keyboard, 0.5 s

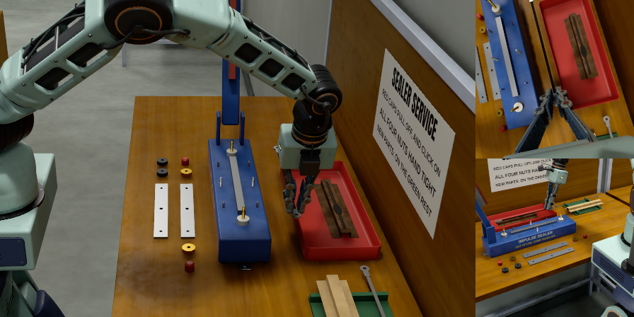R 142 707 1150, -3 96 29, 100 1 8, 9. Base. Camera 806, 2 47 88, 100 -4 0

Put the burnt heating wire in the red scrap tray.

> d60 f29 s1 x9
